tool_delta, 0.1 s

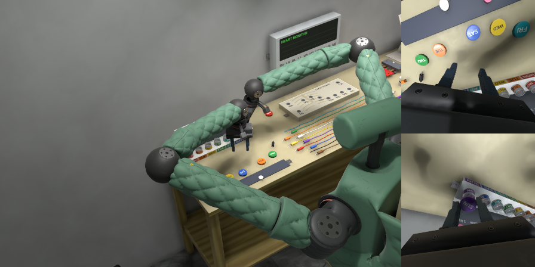R 69 1203 1620, -23 97 10, -41 0 -91, 37. L 31 1194 1428, -1 100 0, -100 -1 5, 51. Base. Camera 1279, -7 61 79, 99 12 0

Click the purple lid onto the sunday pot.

R502500505500500500488 L514457499500500512500
